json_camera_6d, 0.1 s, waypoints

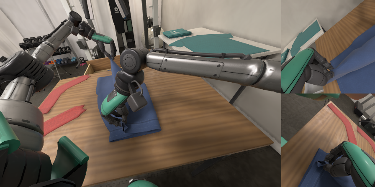R -64 99 343, 22 71 67, -97 26 4, 0, tips 14 40 125, 21 54 125, 4 56 125, -13 49 122, -28 50 109. L -169 -216 581, 20 72 67, -97 25 3, 0, tips 18 -37 124, 22 -52 126, 3 -49 126, -13 -47 122, -27 -49 109. Base. Head 31 31. Camera 1207, -12 -73 -68
{"right": {"position": [-0.064, 0.099, 0.343], "rotation": [0.143, 0.657, -0.740, -0.965, 0.257, 0.042], "gripper": 0.000, "thumb": [0.014, 0.040, 0.125], "index": [0.021, 0.054, 0.125], "middle": [0.004, 0.056, 0.125], "ring": [-0.013, 0.049, 0.122], "little": [-0.028, 0.050, 0.109]}, "left": {"position": [-0.169, -0.216, 0.581], "rotation": [0.149, 0.652, -0.743, -0.968, 0.251, 0.027], "gripper": 0.000, "thumb": [0.018, -0.037, 0.124], "index": [0.022, -0.052, 0.126], "middle": [0.003, -0.049, 0.126], "ring": [-0.013, -0.047, 0.122], "little": [-0.027, -0.049, 0.109]}, "base": [0.000, 0.000, 0.000], "head": [0.550, 0.549]}

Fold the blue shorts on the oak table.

{"right": {"position": [-0.071, 0.106, 0.347], "rotation": [0.143, 0.658, -0.739, -0.951, 0.297, 0.081], "gripper": 0.000, "thumb": [0.021, 0.083, 0.099], "index": [0.020, 0.033, 0.114], "middle": [0.005, 0.042, 0.119], "ring": [-0.013, 0.050, 0.121], "little": [-0.028, 0.050, 0.109]}, "left": {"position": [-0.195, -0.197, 0.594], "rotation": [0.147, 0.652, -0.744, -0.963, 0.265, 0.042], "gripper": 0.000, "thumb": [0.022, -0.079, 0.100], "index": [0.018, -0.025, 0.112], "middle": [0.005, -0.036, 0.118], "ring": [-0.013, -0.048, 0.122], "little": [-0.027, -0.049, 0.109]}, "base": [0.000, 0.000, 0.001], "head": [0.548, 0.551]}
